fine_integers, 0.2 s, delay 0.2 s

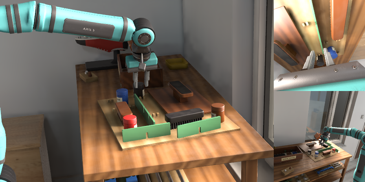R 628 -151 923, 13 29 -95, -91 41 0, 30. Base. Camera -363 -1482 1472, 56 76 -33, 79 -61 -7
62751,-15120,92348,-15545,24022,2525,3000,0,0,0

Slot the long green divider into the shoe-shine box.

60139,-19089,91455,-15550,24049,2530,3000,1,-8,2
